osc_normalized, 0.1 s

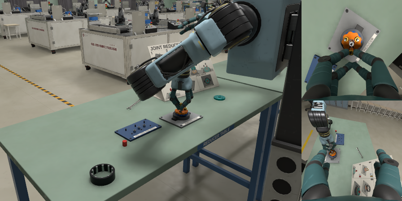R 418 -217 345, 30 76 -57, 95 -22 21, 112, tips 19 -66 131, 19 66 131, -19 66 131, -19 -66 131. L 336 2 80, 6 -7 -100, -94 -34 -3, 6, tips 18 10 130, 19 -13 131, -19 -4 130, -19 6 130. Base. Camera -191 931 525, 55 -75 -37, -81 -59 -1

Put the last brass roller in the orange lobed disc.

[0.000, 0.000, 0.000, 0.000, 0.000, 0.000, -1.00, 0.000, 0.000, 0.000, 0.000, 0.000, 0.000, 0.000, 0.000, 0.000, 0.000, 0.000, 0.000, -0.001, 0.002, -0.016, 0.000, 0.000, 0.000, 1.00, 0.000, 0.000, 0.000, 0.000, 0.000, 0.000, 0.000, 0.000, 0.000, 0.000, 0.000, 0.000, 0.000, 0.000, 0.000]
